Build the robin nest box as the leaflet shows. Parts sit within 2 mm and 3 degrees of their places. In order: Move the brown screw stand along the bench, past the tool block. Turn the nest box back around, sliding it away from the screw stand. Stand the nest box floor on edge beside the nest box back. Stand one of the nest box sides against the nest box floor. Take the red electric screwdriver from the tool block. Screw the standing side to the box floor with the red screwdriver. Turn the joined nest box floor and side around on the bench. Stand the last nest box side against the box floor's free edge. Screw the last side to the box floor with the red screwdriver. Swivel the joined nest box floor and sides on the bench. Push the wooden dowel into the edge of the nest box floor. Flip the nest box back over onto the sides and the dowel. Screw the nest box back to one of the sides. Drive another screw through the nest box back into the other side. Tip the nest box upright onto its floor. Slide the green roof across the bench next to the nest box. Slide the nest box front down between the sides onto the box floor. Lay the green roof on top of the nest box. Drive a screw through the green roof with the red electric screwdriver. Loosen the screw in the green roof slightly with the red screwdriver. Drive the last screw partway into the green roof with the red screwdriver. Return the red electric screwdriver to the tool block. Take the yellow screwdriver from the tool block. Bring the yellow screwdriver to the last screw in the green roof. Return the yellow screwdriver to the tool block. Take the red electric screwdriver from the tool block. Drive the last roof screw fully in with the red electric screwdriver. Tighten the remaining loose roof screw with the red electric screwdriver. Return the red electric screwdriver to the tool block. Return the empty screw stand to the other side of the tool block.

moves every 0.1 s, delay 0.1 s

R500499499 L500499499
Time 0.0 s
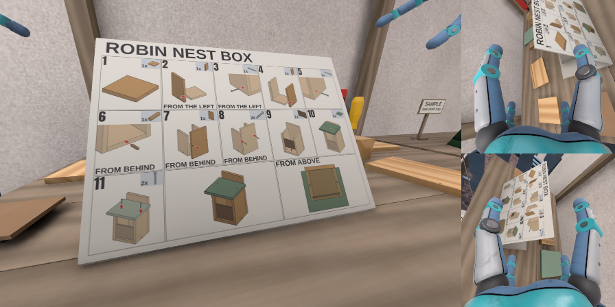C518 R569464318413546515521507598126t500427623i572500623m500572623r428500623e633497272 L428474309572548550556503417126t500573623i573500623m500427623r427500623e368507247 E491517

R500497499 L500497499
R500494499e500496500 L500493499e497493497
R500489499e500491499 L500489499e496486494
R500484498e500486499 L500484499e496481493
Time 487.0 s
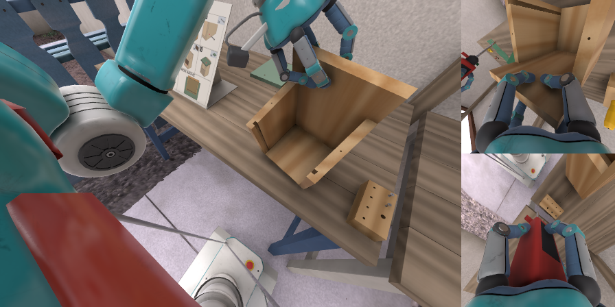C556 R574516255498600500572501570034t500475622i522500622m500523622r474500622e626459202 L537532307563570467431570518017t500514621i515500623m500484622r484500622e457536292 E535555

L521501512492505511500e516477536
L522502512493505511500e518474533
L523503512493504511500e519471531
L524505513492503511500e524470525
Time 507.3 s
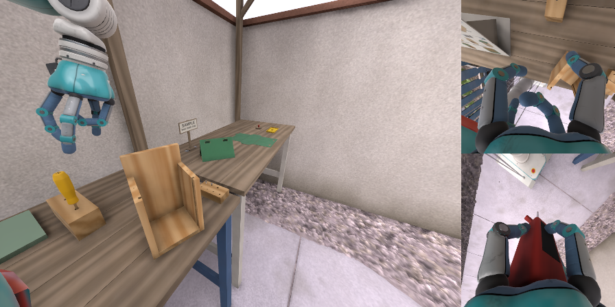C525 R575527250498600500571501570034t500475622i522500622m500523622r475500622e626470197 L428526321474595484465506593108t500561623i532500623m500439624r517500579e379452307 E535525

L450516498502516510500
L450517498502516510500
L450517498502516510500e500485486
L449516497502516510500
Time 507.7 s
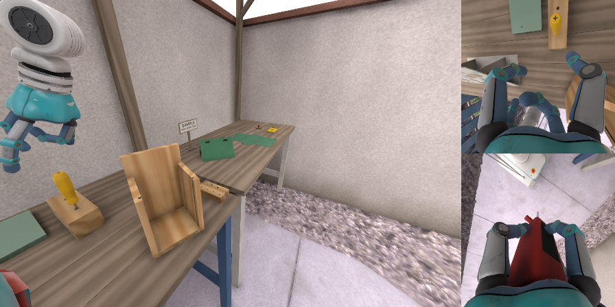C525 R575527250498600500571501570034t500475622i522500622m500523622r475500622e626470197 L406533321458591495487500599108t500561623i532500623m500439624r517500579e378441298 E535525

R499498499 L449516498502516510500
L450517498502516510500
L450517498502516510500
L449516498502516510500
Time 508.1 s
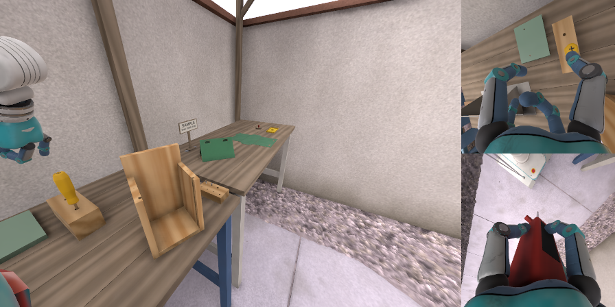C525 R575527250498600500571501570034t500475622i522500622m500523622r475500622e626470197 L382542321444582510514497599108t500561623i532500623m500439624r517500579e379436294 E535525

L449517498502516510500
L450517499503516510500
L450517499502516509500
L451518500502515508500
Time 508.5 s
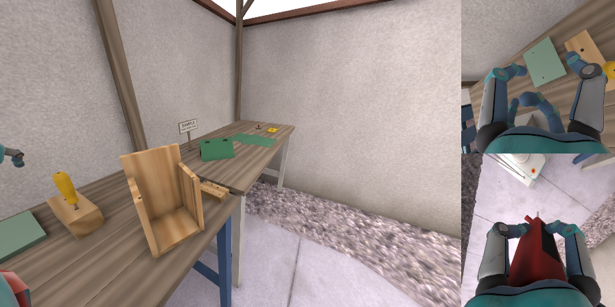C525 R575527250498600500571501570034t500475622i522500622m500523622r475500622e626470197 L360550321438574526537498593108t500561623i532500623m500439624r517500579e378440297 E535525

L453521503501513505500
L455525506499510501500
L458529510497506497500
L461533513496503493500
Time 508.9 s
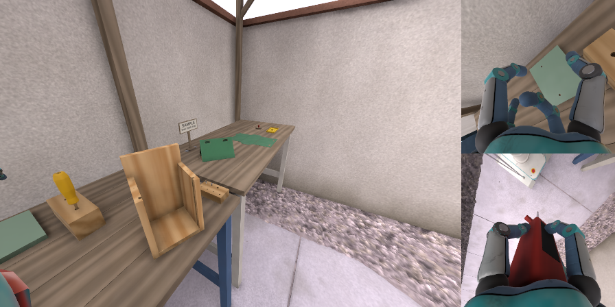C525 R575527250498600500571501570034t500475622i522500622m500523622r475500622e626470197 L340561324441573534551500586108t500561623i532500623m500439624r517500579e375449300 E535525

L463535515495502491500
L463535516494501490500
L463535517494500490500
L464535517495500490500
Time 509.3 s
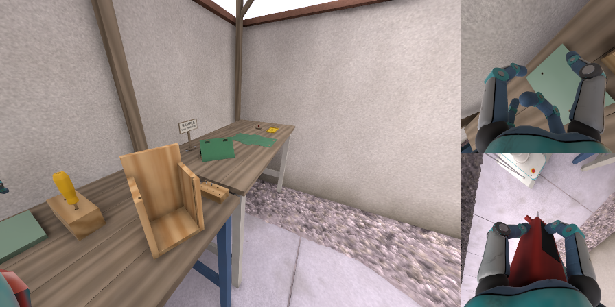C525 R575527250498600500571501570034t500475622i522500622m500523622r475500622e626470197 L325577331452583528552501585108t500561623i532500623m500439624r517500579e371464303 E535525

L468531515495500491500
L473525512496500492500
L480517509497500494500
L486510504498500497500
